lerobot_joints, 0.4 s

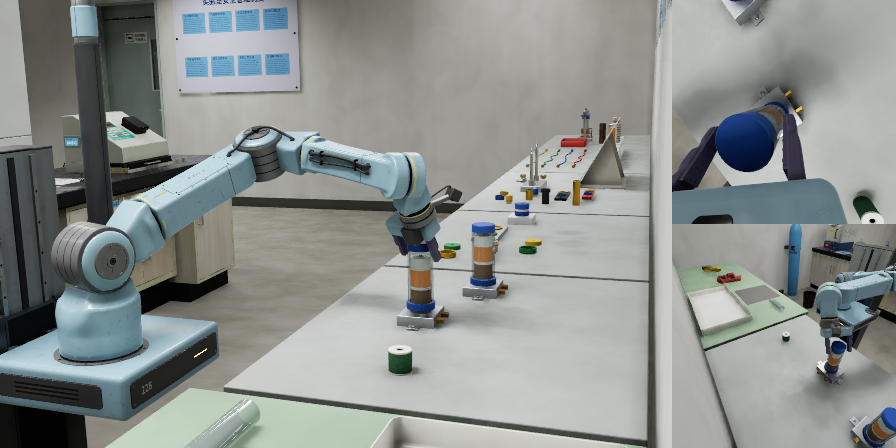R joints 112 -67 99 90 68 96 63, 590 357 142, 19 46 -87, 91 -42 -2, 72. Torso joints 528. Camera 967 -1145 498, -35 92 -18, 93 36 -3
{"j1.pos": 111.7, "j2.pos": -67.3, "j3.pos": 99.0, "j4.pos": 89.9, "j5.pos": 68.0, "j6.pos": 96.5, "j7.pos": 62.7, "grip.pos": 100, "t1.pos": 527.6}

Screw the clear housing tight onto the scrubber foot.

{"j1.pos": 117.7, "j2.pos": -67.8, "j3.pos": 102.9, "j4.pos": 64.5, "j5.pos": 33.6, "j6.pos": 107.7, "j7.pos": 60.4, "grip.pos": 100, "t1.pos": 527.6}
